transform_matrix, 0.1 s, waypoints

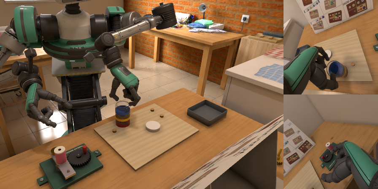R 608 -77 112, 43 80 -42, 83 -53 -16, 47, tips 15 5 124, 15 89 125, 6 44 74, -10 40 66, -22 39 60. L 561 132 92, -1 -8 -100, -71 -70 6, 26, tips 16 -18 107, 16 -76 108, 7 -43 72, -9 -41 63, -21 -40 57. Base. Camera 1195 -14 478, -84 28 -47, 30 95 4
right matrix: 0.355 0.830 0.429 0.608 0.280 -0.533 0.799 -0.077 0.892 -0.164 -0.422 0.112; gripper: 0.047; thumb: 0.015 0.005 0.124; index: 0.015 0.089 0.125; middle: 0.006 0.044 0.074; ring: -0.010 0.040 0.066; little: -0.022 0.039 0.060
left matrix: 0.703 -0.711 -0.009 0.561 -0.709 -0.700 -0.083 0.132 0.053 0.064 -0.997 0.092; gripper: 0.026; thumb: 0.016 -0.018 0.107; index: 0.016 -0.076 0.108; middle: 0.007 -0.043 0.072; ring: -0.009 -0.041 0.063; little: -0.021 -0.040 0.057
base: 0.000 0.000 0.000

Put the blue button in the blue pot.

right matrix: 0.361 0.825 0.436 0.608 0.275 -0.541 0.795 -0.077 0.891 -0.167 -0.422 0.113; ring: -0.010 0.040 0.067; little: -0.020 0.039 0.060
left matrix: 0.702 -0.712 -0.005 0.558 -0.709 -0.700 -0.084 0.128 0.057 0.063 -0.996 0.115; gripper: 0.035; thumb: 0.015 -0.012 0.112; index: 0.015 -0.082 0.113; middle: 0.007 -0.043 0.074; ring: -0.009 -0.040 0.066; little: -0.021 -0.040 0.058
